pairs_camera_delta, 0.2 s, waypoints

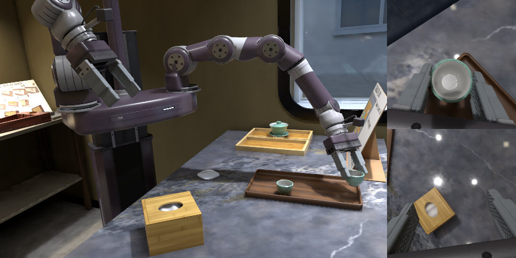R -148 -74 649, 62 78 7, -24 27 -93, 94. L 493 134 950, 21 90 -38, -96 13 -23, 52. Base. Camera 503, -8 -96 -26

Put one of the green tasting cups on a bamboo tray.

R: position x=+0 y=+0 z=+0 | L: position x=+3 y=-2 z=+0 rotation rx=-0.2 ry=-0.3 rz=-0.3 grip=-10 | base forward=+0 left=+0 turn_left=+0.0
